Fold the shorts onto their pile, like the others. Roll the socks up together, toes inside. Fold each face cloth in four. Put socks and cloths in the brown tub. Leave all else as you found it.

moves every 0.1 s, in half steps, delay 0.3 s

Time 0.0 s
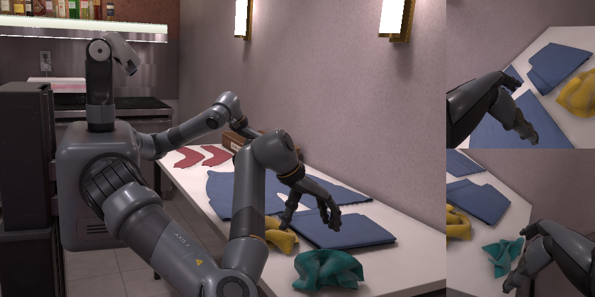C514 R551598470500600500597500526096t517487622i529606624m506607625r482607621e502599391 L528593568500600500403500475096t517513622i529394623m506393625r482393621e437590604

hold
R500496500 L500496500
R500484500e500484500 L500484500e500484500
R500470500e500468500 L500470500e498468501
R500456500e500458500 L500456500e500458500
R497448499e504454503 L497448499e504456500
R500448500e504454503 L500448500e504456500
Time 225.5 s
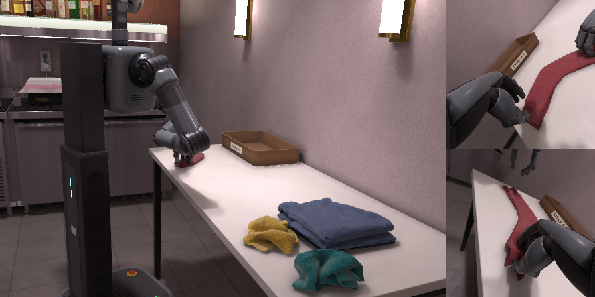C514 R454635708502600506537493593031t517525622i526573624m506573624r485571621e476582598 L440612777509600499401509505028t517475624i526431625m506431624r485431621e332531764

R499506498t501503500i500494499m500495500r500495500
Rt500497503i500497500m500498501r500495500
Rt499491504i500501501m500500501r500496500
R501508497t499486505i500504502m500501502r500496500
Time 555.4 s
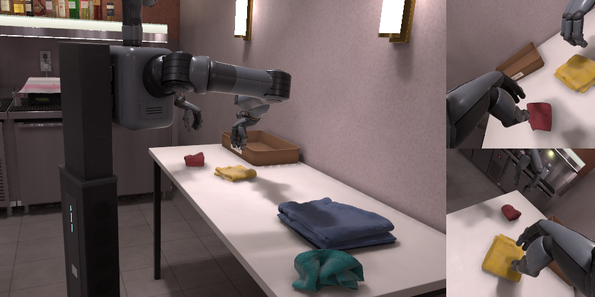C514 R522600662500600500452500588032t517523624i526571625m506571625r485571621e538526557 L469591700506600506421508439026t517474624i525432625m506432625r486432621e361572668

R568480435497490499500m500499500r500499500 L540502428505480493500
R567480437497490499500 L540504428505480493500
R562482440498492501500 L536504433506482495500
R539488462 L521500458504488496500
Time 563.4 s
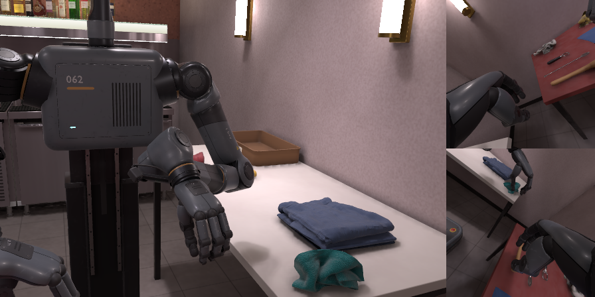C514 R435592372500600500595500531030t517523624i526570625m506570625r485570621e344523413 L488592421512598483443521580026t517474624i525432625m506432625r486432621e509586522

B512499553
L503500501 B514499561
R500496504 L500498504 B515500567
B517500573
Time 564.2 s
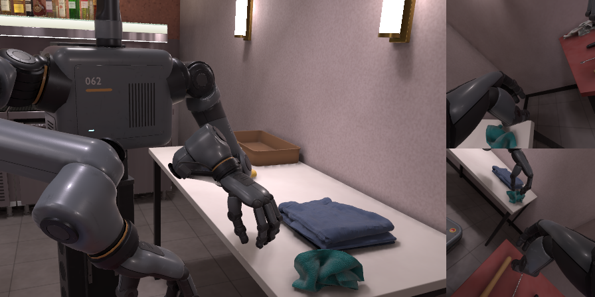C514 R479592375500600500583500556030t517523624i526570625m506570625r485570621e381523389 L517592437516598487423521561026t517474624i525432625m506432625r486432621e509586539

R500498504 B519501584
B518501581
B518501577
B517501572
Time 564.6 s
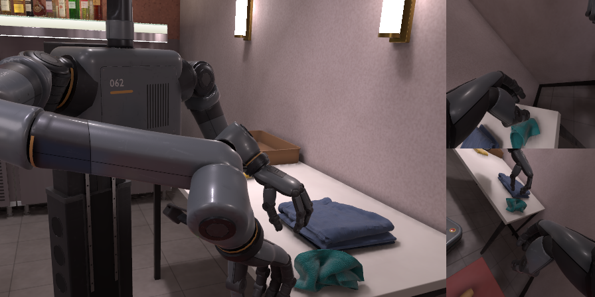C514 R511592384500600500569500572030t517523624i526570625m506570625r485570621e417523376 L535592453519598491412521543026t517474624i525432625m506432625r486432621e505586553

B515501564
R497498499 B513500557
B511500547
L497498499 B509500538
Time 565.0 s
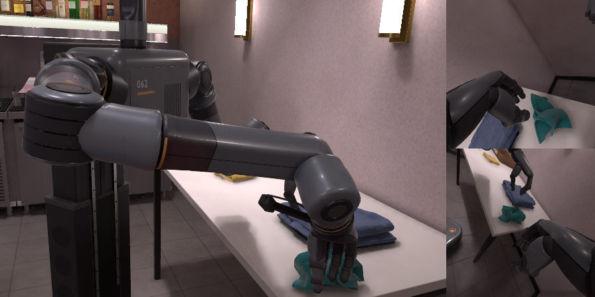C514 R546592405500600500549500587030t517523624i526570625m506570625r485570621e452523373 L552592477520598495404521520026t517474624i525432625m506432625r486432621e499586565

R497500499 B506500528
B504500516
R496500497 L498498496
hold
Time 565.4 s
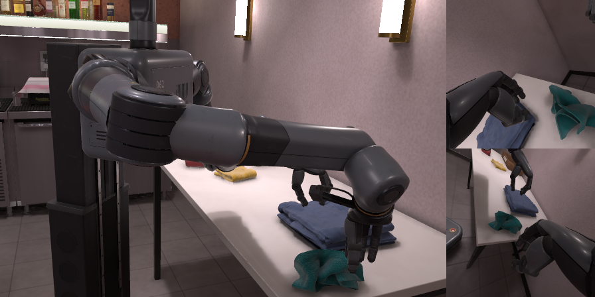C514 R562592419500600500537500593030t517523624i526570625m506570625r485570621e474523375 L558592492521598498402521507026t517474624i525432625m506432625r486432621e493586572

hold
hold
hold
hold
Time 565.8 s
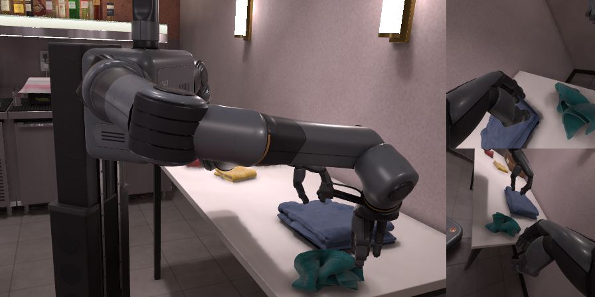C514 R566592424500600500533500594030t517523624i526570625m506570625r485570621e479523376 L560592496521598499402521503026t517474624i525432625m506432625r486432621e492586573

hold
hold
L464510487488494495500t500499500i500501500m500501500r500501500
L432520476478486491500t500498500
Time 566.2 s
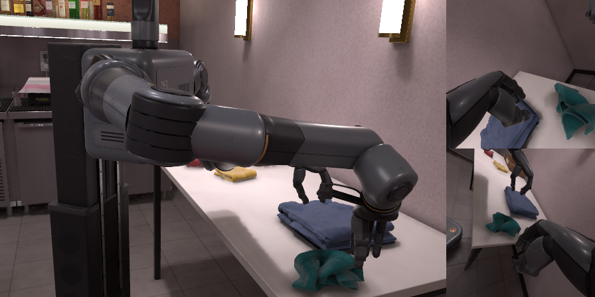C514 R566592423500600500533500594030t517523624i526570625m506570625r485570621e479523376 L560592496521598499402521503026t517474624i525432625m506432625r486432621e492586573

L421526472475484490500t500499500
L426526472474484488500r500501500e437506509
L436530476474484488500t500499500i500501500m500501500e443500511
L450534480475484490500i500502500m500502500r500502500e449498510
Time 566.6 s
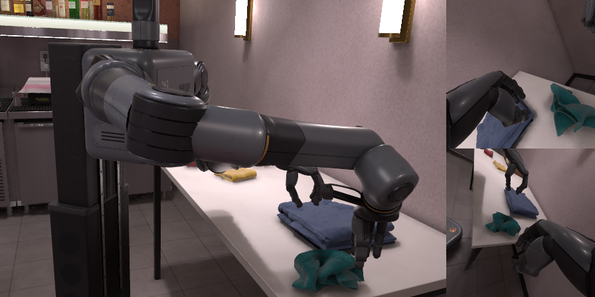C514 R566592423500600500533500594030t517523624i526570625m506570625r485570621e479523376 L553594493524597492403524496025t517474624i525432625m506433625r486432621e486588573

L463534485475484490500t500496499i500503499
L474534488474484488500t500499500i500501500
L486536489479488490500
L496538491485490492500
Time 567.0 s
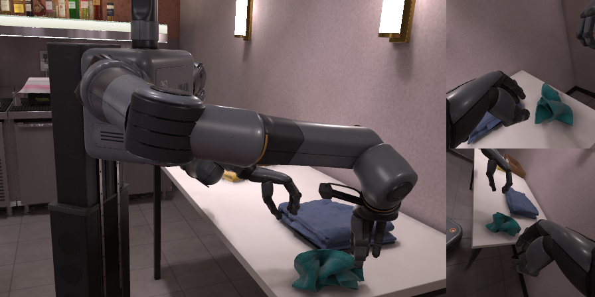C514 R566592423500600500533500594030t517523624i526570625m506570625r485570621e479523376 L539600487534591478407530479022t517473624i525433625m506434625r486433621e473589575

L504538491488492490500
L507540487491492491500
L512542485493492490500
L516544483493492490500
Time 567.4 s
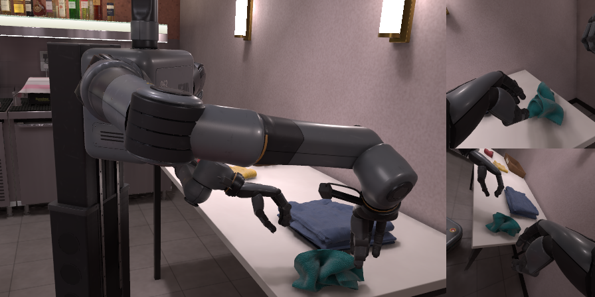C514 R566592423500600500533500594030t517523624i526570625m506570625r485570621e479523376 L536607484543584468412532465020t517471624i525434625m506435625r486435621e467588576

L521546483491492491500e518510478
L523544484492492493500
L515526490496496496500
L507508496
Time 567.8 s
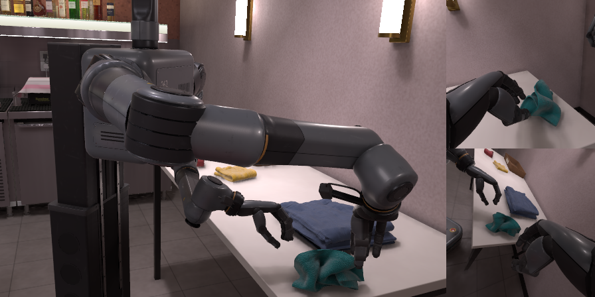C514 R566592423500600500533500594030t517523624i526570625m506570625r485570621e479523376 L539616481552578466417536458020t517472624i525434625m506435625r486435621e468590573

L500500500
hold
hold
hold
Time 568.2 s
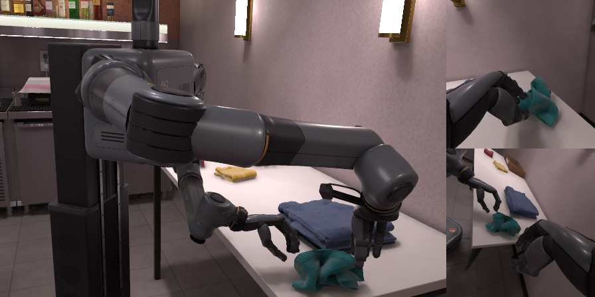C514 R566592423500600500533500594030t517523624i526570625m506570625r485570621e479523376 L543622478556575465420538453020t517472624i525434625m506435625r486435621e470591569

hold
L498502501
hold
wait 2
L512510496
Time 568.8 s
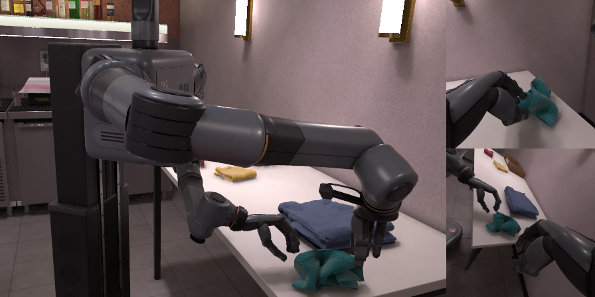C514 R566592423500600500533500594030t517523624i526570625m506570625r485570621e479523376 L542622478556575465420537453020t517472624i525434625m506435625r486435621e470591569

L520522490
L521524489
L518520491
L514518493
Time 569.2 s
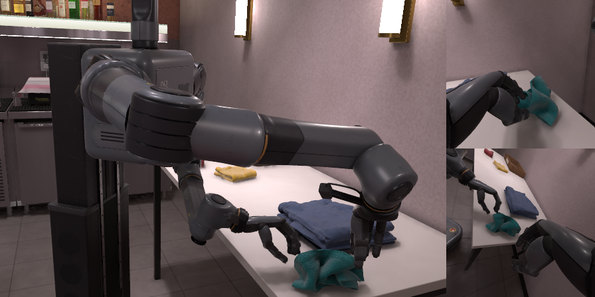C514 R566592423500600500533500594030t517523624i526570625m506570625r485570621e479523376 L544624478556575465420538454020t517472624i525434625m506435625r486435621e471591569

L512516492t500499500i500501500
L508510494497500499500
L505506497
L502504499500500500500
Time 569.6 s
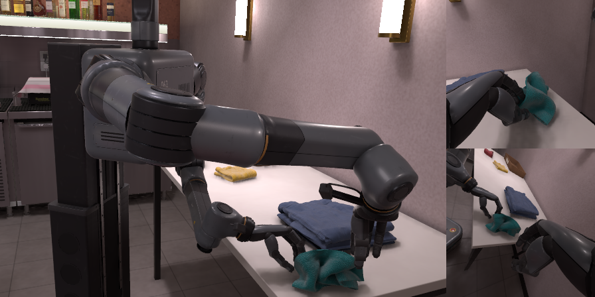C514 R566592423500600500533500594030t517523624i526570625m506570625r485570621e479523376 L547629476556575465420538454020t517472624i525434625m506435625r486435621e473592566

hold
hold
Lr500503500
Lt500495499i500503499m500502499r501506500
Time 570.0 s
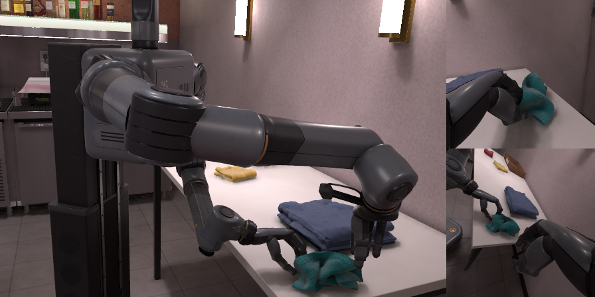C514 R566592423500600500533500594030t517523624i526570625m506570625r485570621e479523376 L548630475556575464420537453019t517471624i525435625m506435625r486435621e474592565

Lt500498500i500502500m500503500r500503500
Lt500496499i500502499m500501499r500504500
Lt501490497i500506499m500503499
Lt500499500i500501500m500501500r500499500
Lt500493498i500504499m500503500r500502500
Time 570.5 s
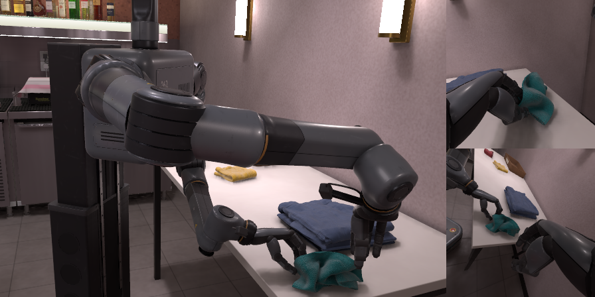C514 R566592423500600500533500594030t517523624i526570625m506570625r485570621e479523376 L548630475556575464420537453015t517468623i525437624m506437624r486439621e474592565

Lt499505502i500498501m500500501r500498500
Lt500499500i500501500r500503500
Lt501494498i500504499m500502499r500503500
Lt501487496i499508498m500504499r500504500
